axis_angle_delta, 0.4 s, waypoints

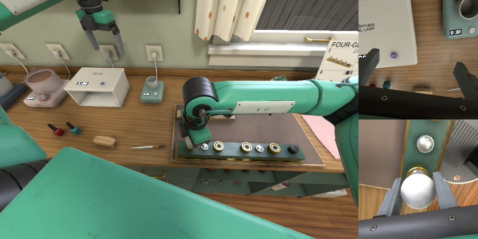R 352 55 952, 0 0 -100, -78 -63 0, 43. L 556 468 1119, 0 0 -100, 0 -100 0, 110. Base. Camera 127 26 1367, 58 20 -79, 32 -95 0

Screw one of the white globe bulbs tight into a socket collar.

right position: -0.2 0.1 0.0; rotation: -0.20 0.26 -0.94 0.2; gripper: 5.5
left position: -0.1 0.0 0.0
base: 0.0 0.0 0.0
